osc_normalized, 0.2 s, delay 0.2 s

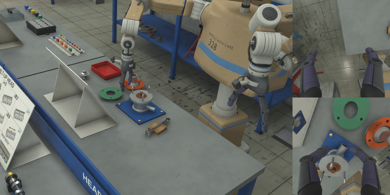R 410 -298 107, 0 0 -100, -78 -62 0, 55, tips 0 -42 146, 0 30 147. L 372 427 382, 0 0 -100, 0 -100 0, 126, tips 0 75 146, 0 -74 147. Base. Camera 1099 991 961, -45 -72 -53, -87 50 6

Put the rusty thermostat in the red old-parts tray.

[-0.058, 0.139, 0.074, 0.000, 0.000, 0.000, 0.47, 0.000, 0.014, -0.003, 0.000, -0.018, -0.003, 0.000, 0.000, 0.000, 0.000, 0.000, 0.000, -1.00, 0.000, 0.000, 0.000, 0.000, 0.000, 0.000, 0.000, 0.000, 0.000]
